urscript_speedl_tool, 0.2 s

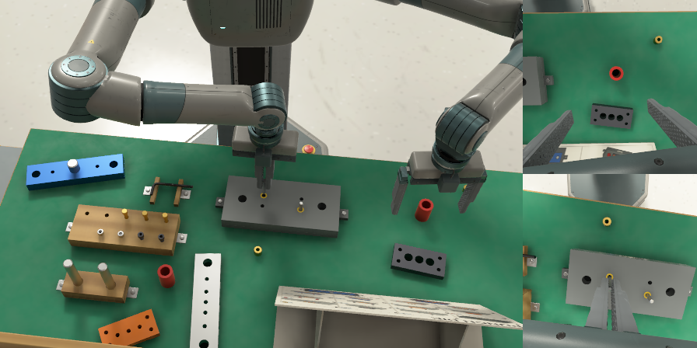R 7 1177 774, -1 100 1, 99 1 -11, 6. L 344 1129 682, 0 100 0, 100 0 3, 128. Base. Camera 2117, 0 83 56, 100 0 0

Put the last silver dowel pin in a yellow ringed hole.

speedl(in_tool([0.000, -0.001, 0.005, 0.00, 0.00, 0.00]), a=5) # right
rq_move(254) # right
speedl(in_tool([0.000, -0.002, -0.001, 0.00, 0.00, 0.00]), a=5) # left
rq_move(0) # left
set_base([0.000, 0.000, 0.00])
